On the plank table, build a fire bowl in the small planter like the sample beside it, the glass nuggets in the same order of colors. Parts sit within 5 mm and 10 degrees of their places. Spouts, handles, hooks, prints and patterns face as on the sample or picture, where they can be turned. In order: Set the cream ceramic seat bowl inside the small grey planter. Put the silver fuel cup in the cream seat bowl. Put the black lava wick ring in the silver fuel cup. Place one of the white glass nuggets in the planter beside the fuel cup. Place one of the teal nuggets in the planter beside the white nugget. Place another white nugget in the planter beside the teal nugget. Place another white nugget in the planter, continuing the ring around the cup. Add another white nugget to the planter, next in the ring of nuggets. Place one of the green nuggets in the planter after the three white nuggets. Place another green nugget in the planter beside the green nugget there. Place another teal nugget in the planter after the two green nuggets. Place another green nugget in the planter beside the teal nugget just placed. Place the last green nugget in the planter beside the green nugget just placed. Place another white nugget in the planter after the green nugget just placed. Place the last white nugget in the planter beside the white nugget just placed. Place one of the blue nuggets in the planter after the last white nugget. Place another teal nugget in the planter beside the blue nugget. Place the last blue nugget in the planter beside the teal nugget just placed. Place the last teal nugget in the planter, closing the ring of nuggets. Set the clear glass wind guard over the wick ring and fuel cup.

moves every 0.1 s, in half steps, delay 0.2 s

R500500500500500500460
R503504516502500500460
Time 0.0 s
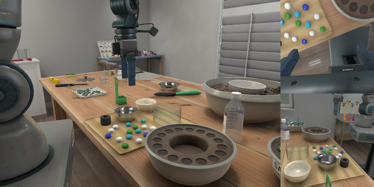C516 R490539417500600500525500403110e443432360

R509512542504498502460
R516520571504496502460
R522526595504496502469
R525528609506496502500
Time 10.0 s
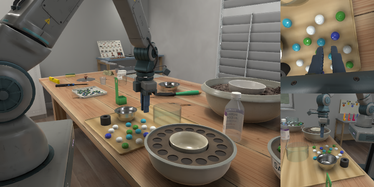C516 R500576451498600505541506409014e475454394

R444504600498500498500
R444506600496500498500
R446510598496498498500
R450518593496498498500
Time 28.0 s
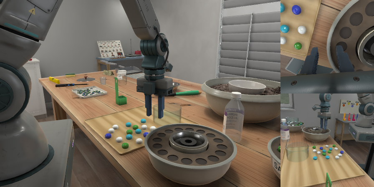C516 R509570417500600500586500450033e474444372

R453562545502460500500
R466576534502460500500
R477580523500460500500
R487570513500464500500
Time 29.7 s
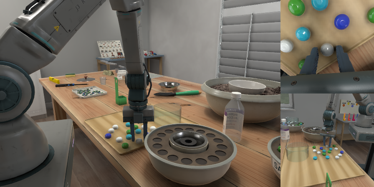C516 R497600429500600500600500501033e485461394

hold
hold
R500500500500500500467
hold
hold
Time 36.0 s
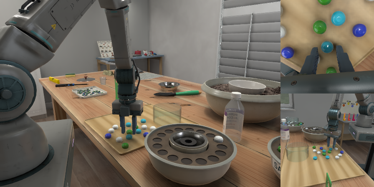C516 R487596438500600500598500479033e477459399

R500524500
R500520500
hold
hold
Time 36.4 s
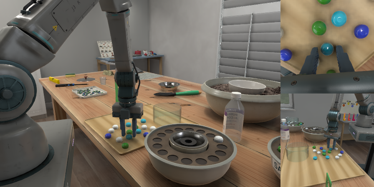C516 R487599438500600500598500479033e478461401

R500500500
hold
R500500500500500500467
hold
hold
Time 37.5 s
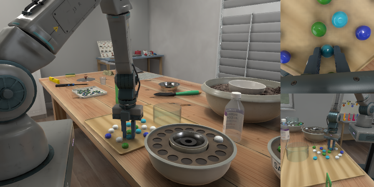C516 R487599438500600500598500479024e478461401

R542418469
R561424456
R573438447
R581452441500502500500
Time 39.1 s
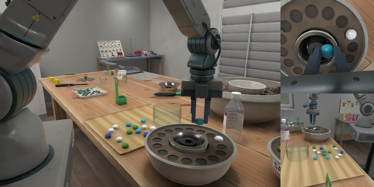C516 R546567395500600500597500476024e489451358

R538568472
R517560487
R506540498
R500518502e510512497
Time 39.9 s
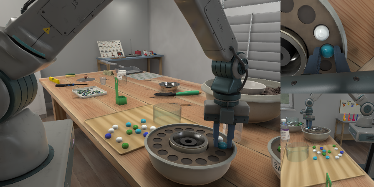C516 R558582386500600500597500475024e502463353

R500500500500500500510
hold
hold
hold
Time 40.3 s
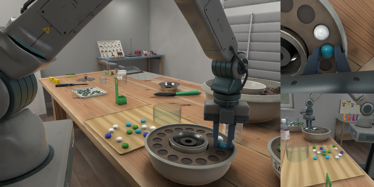C516 R558582386500600500597500474034e502463353

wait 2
R496474502
R488448507500502500500
R463434520500506500500
R436442536500508500500
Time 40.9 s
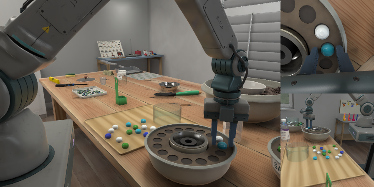C516 R557577387500600500596500474034e500460353

R413462551500508500500
R403484558500506500500
R399504558500506502500
R399514558500508502500
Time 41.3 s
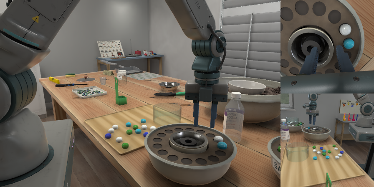C516 R541569396501600500595499469034e488450358

R399520558500508500500
R401522558500508500500
R401522556500506500500
R401524556500506502500
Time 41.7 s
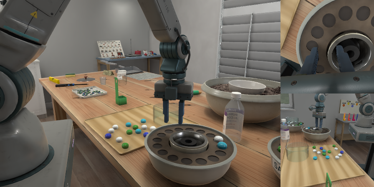C516 R520572408501600500593499463034e481447366

R401524558500508502500
R401526558500508502500
R403528556500506500500
R405536554500506500500
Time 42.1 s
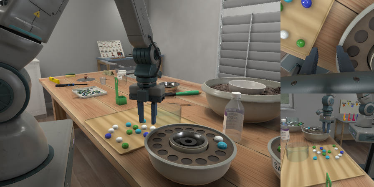C516 R500577420500600500591500458034e475446377

R411550552502508500500
R421562545502508502500
R446568531500506502500
R471564518500506500500
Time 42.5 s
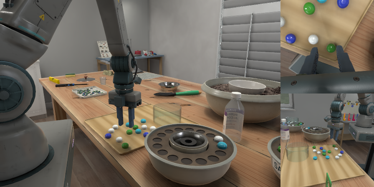C516 R481587431500600500589500454034e470450392

R488540507
R496514500
hold
hold
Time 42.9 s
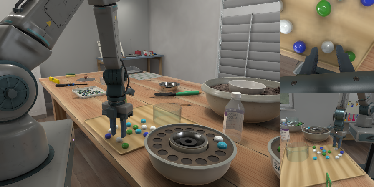C516 R477596433500600500587500451034e469456400

R500510500
R500522500
R500524500
R500518500
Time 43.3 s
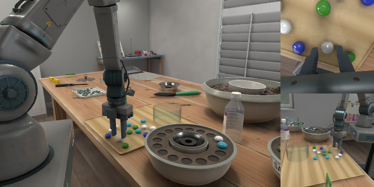C516 R478598433500600500587500451034e470457402

hold
R500504500
hold
hold
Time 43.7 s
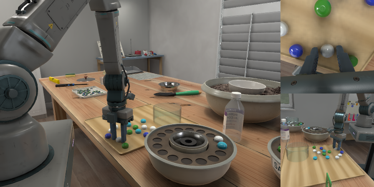C516 R478600433500600500587500451034e470459404

R502498500500500500466
hold
R500500500
hold
hold
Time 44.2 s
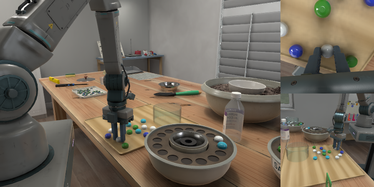C516 R478600433500600500587500451024e470459404

hold
R502472498
R508444496
R523418483
R542412469500502500500
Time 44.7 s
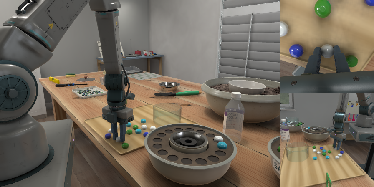C516 R478599433500600500587500451024e470458403

R563418454
R577432445
R584448439500502500500
R588456436
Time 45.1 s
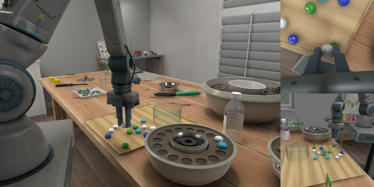C516 R488580426500600500587500451024e470445381

R592466434498502500500
R594472432498502500500
R594478432
R594478430500502500500
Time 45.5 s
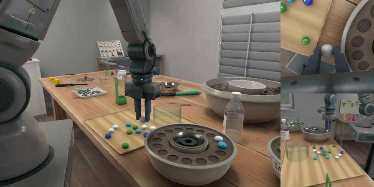C516 R506571412500600500586500449024e473443369

R594482432
R596484432500502500500
R596488430
R596494430500502498500
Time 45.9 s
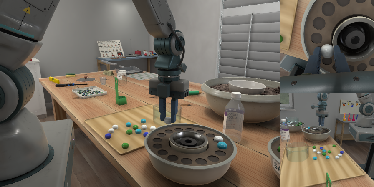C516 R523568400500600500586500449024e477444362

R594510432500504498500
R588526436
R569554450
R548572465
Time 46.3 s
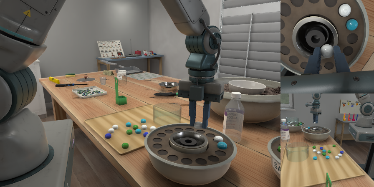C516 R545568384500600500585500447024e489450354

R523566485
R508544496
R500520500
hold
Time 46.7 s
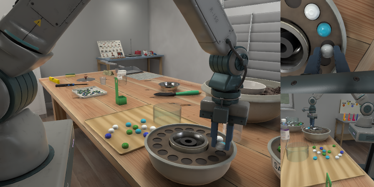C516 R554579378500600500585500447024e497457353

R500500502500502500500
hold
hold
R500500500500500500510
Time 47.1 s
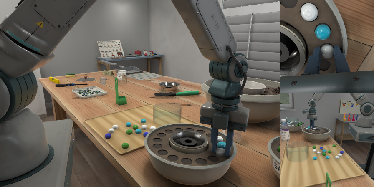C516 R554582378500600500584500446024e499459353

hold
hold
hold
hold
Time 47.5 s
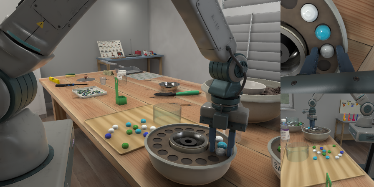C516 R554582378500600500584500446034e499459353

hold
R498476502500504500500
R493452510500508500500
R478440537500512500500
R462448568500514500500
R451468589500516500500
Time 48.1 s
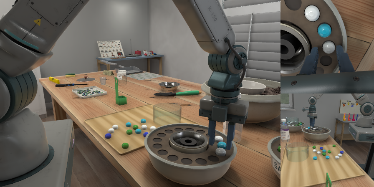C516 R553576380500600500582500443034e496456353

R448488595500518500500
R448504597500520502500e487498549
R448510599500518502500
R446514600500518500500
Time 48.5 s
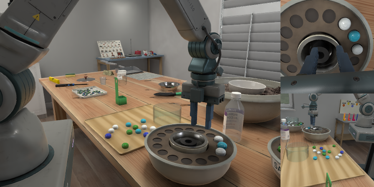C516 R543570398501600500575500433034e489451362

R446514600500518500500
R446514598500518500500
R446516598500518500500
R446518598502518500500
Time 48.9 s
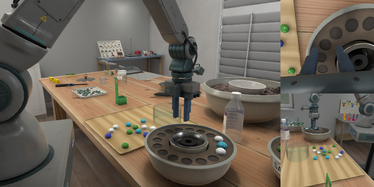C516 R531573421500600499564499423034e485453377

R448522597502518500500
R450530593500518500500
R450538591500516500500
R455554583500516500500
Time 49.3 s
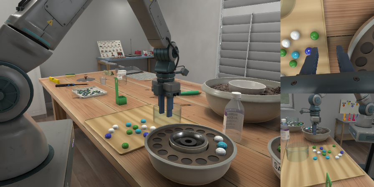C516 R521577438500600500555500416034e483456387

R462566570502518500500
R475572548502516500500
R487564523500514500500
R496540508
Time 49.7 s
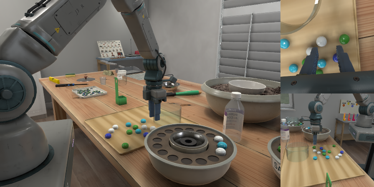C516 R512589455500600500544500410034e481464402

hold
R500500500502500500500
hold
hold
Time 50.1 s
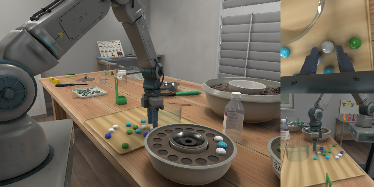C516 R511596456500600500540500408034e482470407

R500510500
R500520498
R500524498
R500520500
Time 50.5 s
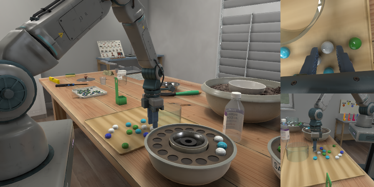C516 R511597456500600500539500408034e482471407

hold
hold
hold
hold
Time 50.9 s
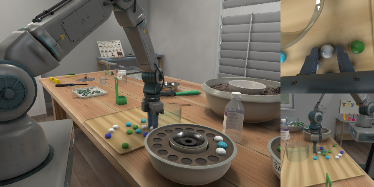C516 R511600456500600500540500408034e483473409

R500500500500500500466
hold
hold
hold
hold
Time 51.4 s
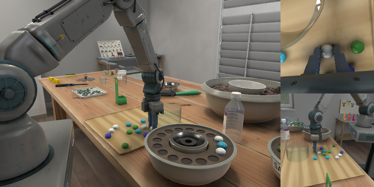C516 R511600456500600500540500408024e483473409

hold
R500474496
R504448492
R512424471
R521418449
R532424426
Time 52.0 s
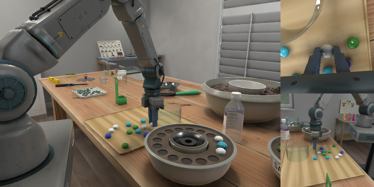C516 R512592454500600500540500408024e481467404

R537438412500498500500
R540454405
R542460401
R544468399
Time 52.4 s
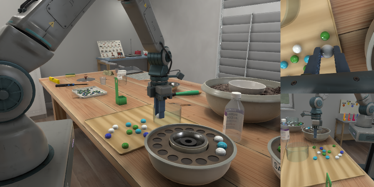C516 R519578437500600501540500408024e481456390

R544472397
R544476397498498500500
R544476395
R544476395
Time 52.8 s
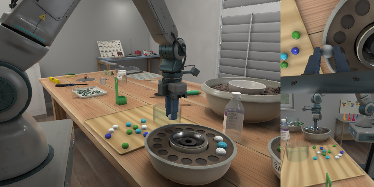C516 R528572416500600500541500409024e481450376

R544478395
R544484397
R546490397500498500500
R546504395
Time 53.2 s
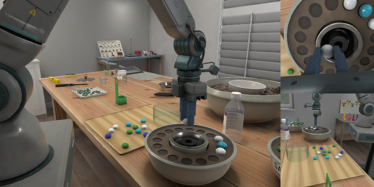C516 R537568395500600500541500409024e482447365

R542522401
R531550424
R521568451
R511564477
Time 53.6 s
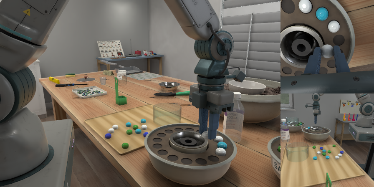C516 R545572375500600500542500409024e488450356

R504544492
R498520500
hold
hold
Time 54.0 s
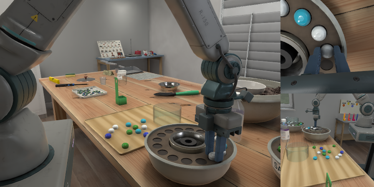C516 R547582372500600500542500409024e494454356

hold
R500500500500500500510
hold
hold
hold
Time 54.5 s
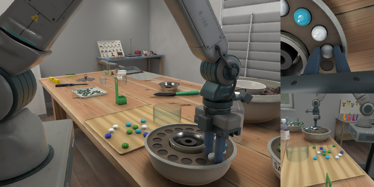C516 R547582372500600500542500409034e494454356

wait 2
R498476502
R495454510
R482444537500502500500
R466452566
